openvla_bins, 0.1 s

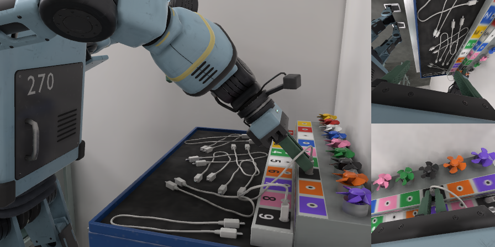R 223 72 659, 66 75 -2, -29 24 -93, 11. L 8 -139 959, 7 96 -29, 89 -19 -42, 110. Base. Camera 310, 0 -97 -24

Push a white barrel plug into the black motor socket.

127 127 128 128 128 128 60 136 131 134 130 106 126 162 128 128 128
